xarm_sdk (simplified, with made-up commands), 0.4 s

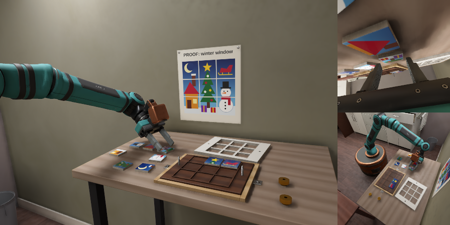R 881 -332 26, -25 -73 -63, 95 -32 0, 56. Camera 93 -699 326, 90 39 -20, 39 -92 -6
arm.set_servo_cartesian([881.5, -331.7, 25.8, 179.9, 50.6, 71.0])
arm.set_gripper_position(433)

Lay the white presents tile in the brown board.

arm.set_servo_cartesian([881.7, -331.5, 19.5, 179.8, 50.6, 71.0])
